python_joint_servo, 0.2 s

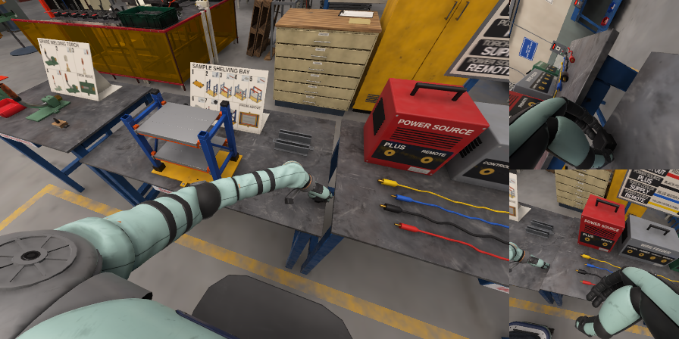R joints 101 121 -64 129 -89 101 -145, 304 -317 1206, -24 44 -86, 86 -31 -40, 24, tips 13 21 105, 18 58 105, 4 58 105. L joints 53 11 -54 57 83 -45 -48, 530 -71 762, 29 -10 -95, -3 99 -11, 24, tips 13 -19 105, 18 -55 106, 3 -55 106. Torso joints 271. Base. Head 19 46. Camera 118 24 1393, 58 23 -78, 33 -94 -3
right.servo_j([1.760, 2.107, -1.115, 2.258, -1.560, 1.757, -2.531])
right.gripper.move(0.024)
right.move_thumb(0.013, 0.021, 0.105)
right.move_index(0.018, 0.058, 0.105)
right.move_middle(0.004, 0.058, 0.105)
left.servo_j([0.925, 0.198, -0.943, 0.987, 1.452, -0.783, -0.846])
left.gripper.move(0.024)
left.move_thumb(0.013, -0.019, 0.105)
left.move_index(0.018, -0.055, 0.106)
left.move_middle(0.003, -0.055, 0.106)
torso.move(0.271)
base.move(0.000, 0.000, 0.000)
head.move(0.334, 0.800)

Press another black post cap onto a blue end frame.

right.move_thumb(0.013, 0.021, 0.104)
right.move_index(0.017, 0.058, 0.105)
right.move_middle(0.004, 0.058, 0.104)
left.servo_j([0.925, 0.198, -0.943, 0.986, 1.453, -0.783, -0.846])
left.gripper.move(0.008)
left.move_thumb(0.014, -0.029, 0.103)
left.move_index(0.018, -0.051, 0.105)
left.move_middle(0.003, -0.052, 0.105)
